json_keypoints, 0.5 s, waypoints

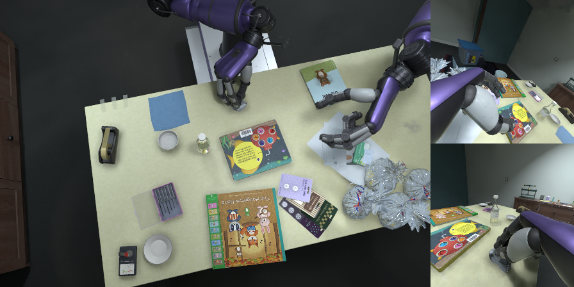R 548 -163 33, 57 -5 -82, 26 -94 24, 0, tips 26 70 218, 41 86 219, 10 90 221, -18 75 98, -39 73 89. L 758 94 223, -15 -83 -53, -98 17 0, 95, tips 27 -22 217, 41 -143 220, 11 -143 219, -17 -70 115, -37 -68 104. Camera 985 -352 1157, -24 6 -97, 22 98 0
{"right": {"points": [480.3, -156.6, 132.0, 545.6, -153.7, 30.9, 550.8, -172.5, 35.7], "thumb": [26.3, 70.4, 218.1], "index": [41.4, 85.8, 218.9], "middle": [10.3, 90.4, 220.6], "ring": [-17.5, 75.2, 97.6], "little": [-38.7, 73.2, 88.9]}, "left": {"points": [775.9, 193.8, 286.9, 701.9, 103.7, 223.0, 814.9, 83.9, 223.0], "thumb": [26.7, -21.8, 217.3], "index": [41.4, -142.7, 219.6], "middle": [11.4, -142.8, 219.4], "ring": [-17.2, -70.2, 115.3], "little": [-37.3, -68.3, 104.0]}}

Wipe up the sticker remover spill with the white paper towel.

{"right": {"points": [489.6, -144.0, 159.2, 555.2, -141.6, 58.2, 560.2, -160.4, 63.1], "thumb": [27.6, 87.2, 212.2], "index": [39.4, 80.7, 216.8], "middle": [10.3, 80.4, 215.6], "ring": [-18.1, 75.0, 97.5], "little": [-37.7, 73.7, 89.1]}, "left": {"points": [775.8, 193.9, 286.9, 701.8, 103.7, 223.0, 815.0, 84.0, 223.0], "thumb": [26.7, -21.6, 217.3], "index": [41.3, -142.8, 219.7], "ring": [-17.2, -70.2, 114.8], "little": [-37.1, -67.6, 104.1]}}
